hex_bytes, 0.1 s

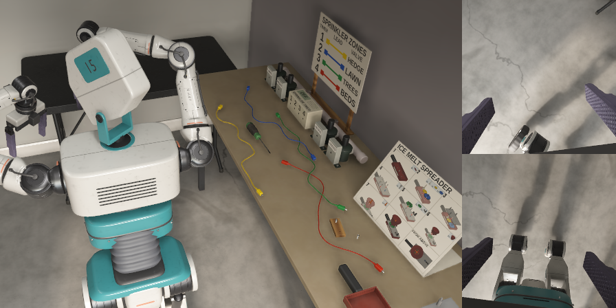R -425 893 1363, 0 100 0, 95 0 32, 128. L -690 1041 1307, -23 97 12, 44 0 90, 128. Base. Camera 2070, 3 63 78, 100 -4 0

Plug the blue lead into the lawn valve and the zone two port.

8008008008008008000008008008008008008000008618017C1
